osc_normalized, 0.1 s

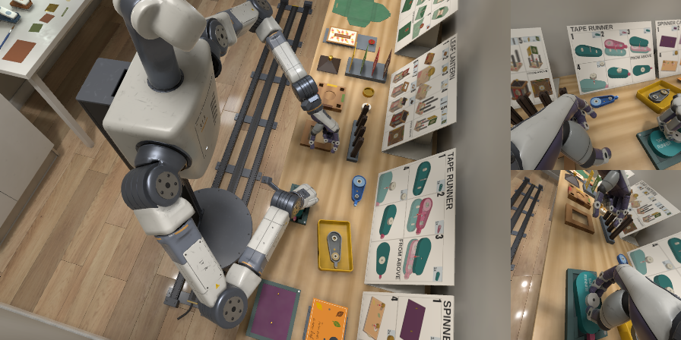R 409 -14 848, -1 0 -100, 60 80 0, 20, tips 15 29 124, 24 65 125, 6 65 125, -10 42 56, -22 41 51. L 463 181 917, -1 -56 -83, -100 6 -3, 39, tips 15 -10 124, 15 -84 125, 6 -44 74, -10 -40 66, -21 -39 59. Base. Camera 344 -465 1942, -9 44 -89, 98 19 0

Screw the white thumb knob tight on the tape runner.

[0.000, 0.000, 0.000, 0.002, 0.001, -0.320, 0.88, 0.000, 0.000, 0.000, 0.000, 0.000, 0.000, 0.000, 0.000, 0.000, 0.000, 0.000, 0.000, 0.000, 0.000, 0.000, 0.000, 0.000, 0.000, 0.000, 0.000, 0.000, 0.19, 0.000, 0.000, 0.000, 0.000, 0.000, 0.000, 0.000, 0.000, 0.000, 0.000, 0.000, 0.000, 0.000, 0.000, 0.000, 0.000, 0.000, 0.000]
